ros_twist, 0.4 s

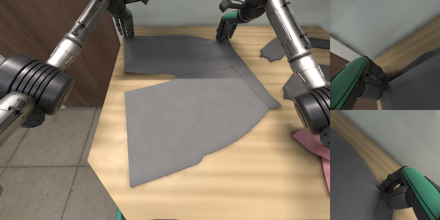R 760 -249 816, 4 1 -100, 99 11 4, 0, tips 17 47 121, 23 58 125, 4 57 125, -12 53 122, -27 54 109. L 799 156 816, 4 0 -100, -100 -9 -4, 0, tips 11 -47 121, 19 -54 125, 3 -56 126, -12 -49 122, -28 -50 110. Base. Head 0 42. Camera 205 0 1137, 52 0 -86, 0 -100 0

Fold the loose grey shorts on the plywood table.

right_twist: {linear: {x: -0.002, y: 0.000, z: 0.027}, angular: {x: 0.00, y: -0.03, z: 0.00}}
right_gripper: {position: 0.000}
right_thumb: {thumb_x: 0.000, thumb_y: 0.000, thumb_z: 0.000}
right_index: {index_x: 0.000, index_y: 0.000, index_z: 0.000}
right_middle: {middle_x: 0.000, middle_y: 0.000, middle_z: 0.000}
right_ring: {ring_x: 0.000, ring_y: 0.000, ring_z: 0.000}
right_little: {little_x: 0.000, little_y: 0.000, little_z: 0.000}
left_twist: {linear: {x: -0.004, y: -0.002, z: 0.033}, angular: {x: 0.00, y: -0.02, z: 0.00}}
left_gripper: {position: 0.000}
left_thumb: {thumb_x: 0.000, thumb_y: -0.002, thumb_z: -0.002}
left_index: {index_x: 0.000, index_y: 0.000, index_z: 0.000}
left_middle: {middle_x: 0.000, middle_y: 0.000, middle_z: 0.000}
left_ring: {ring_x: 0.000, ring_y: 0.002, ring_z: -0.002}
left_little: {little_x: 0.000, little_y: 0.000, little_z: 0.000}
cmd_vel: {linear: {x: 0.000, y: 0.000}, angular: {z: 0.000}}
head: {pan: 0.00, tilt: 0.00}
